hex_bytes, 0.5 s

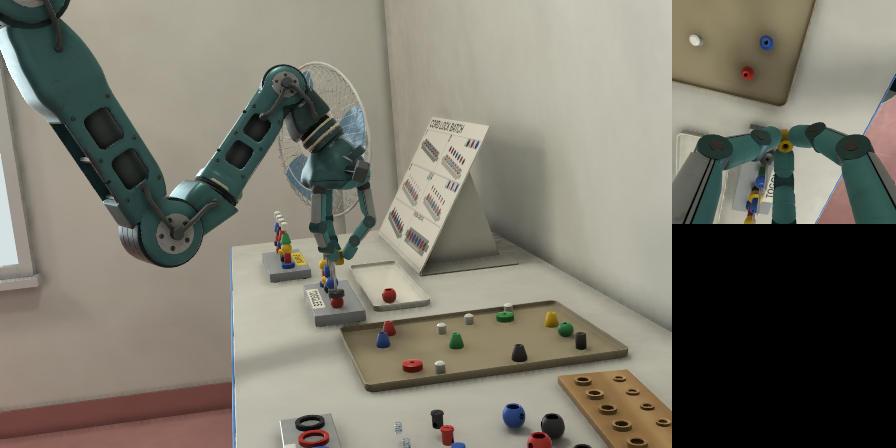R -18 252 1157, -4 100 -4, -99 -3 12, 9, tips 0 -11 152, 12 7 152, -12 7 152. Base. Camera 1163, -2 18 98, 100 9 0

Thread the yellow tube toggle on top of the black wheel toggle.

4838DE7A182581654DFFF800800800800800800800800800800800800
